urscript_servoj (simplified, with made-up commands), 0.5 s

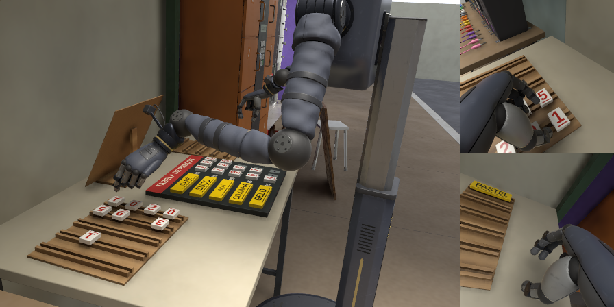R joints 26 74 -63 118 14 -38 84, 459 -298 979, 11 21 -97, 99 -9 10, 43, tips 15 18 125, 24 75 126, 6 76 125, -10 40 66, -22 39 59. L joints -6 30 -4 103 -14 -75 110, 477 448 931, 46 0 -89, -6 -100 -3, 26, tips 15 -18 125, 15 -75 125, 6 -44 74, -10 -40 66, -22 -39 59. Torso joints 879. Base. Camera -164 1169 1344, 40 -86 -32, -89 -44 6
right: servoj([0.4553, 1.2857, -1.1030, 2.0555, 0.2529, -0.6614, 1.4629])
right: rq_move(142)
right: set_thumb([0.015, 0.018, 0.125])
right: set_index([0.024, 0.075, 0.126])
right: set_middle([0.006, 0.076, 0.125])
right: set_ring([-0.010, 0.040, 0.066])
right: set_little([-0.022, 0.039, 0.059])
left: servoj([-0.1050, 0.5318, -0.0767, 1.8013, -0.2362, -1.3168, 1.9213])
left: rq_move(185)
left: set_thumb([0.015, -0.018, 0.125])
left: set_index([0.015, -0.075, 0.125])
left: set_middle([0.006, -0.044, 0.074])
left: set_ring([-0.010, -0.040, 0.066])
left: set_little([-0.022, -0.039, 0.059])
set_torso([0.879])
set_base([0.000, 0.000, 0.0000])

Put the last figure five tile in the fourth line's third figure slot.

right: servoj([0.4535, 1.2863, -1.1028, 2.0550, 0.2503, -0.6595, 1.4650])
right: set_little([-0.021, 0.039, 0.060])
left: servoj([0.0271, 0.4979, -0.0223, 1.5371, -0.2519, -1.2521, 2.0039])
left: rq_move(186)
left: set_middle([0.006, -0.043, 0.074])
left: set_little([-0.021, -0.039, 0.059])
set_base([0.000, 0.000, -0.0002])
